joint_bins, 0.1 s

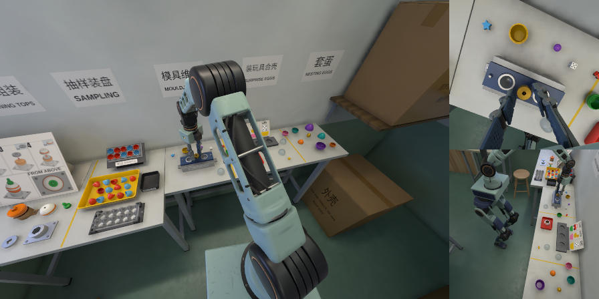R joints -20 45 0 84 0 51 155, 569 195 884, 0 0 -100, 70 -72 0, 38. Torso joints 356. Base. Head -9 46. Camera 0 123 1493, 69 -10 -72, -15 -99 0

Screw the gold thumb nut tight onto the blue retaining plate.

134 127 137 130 120 127 92 71 128 128 128 128 128 128
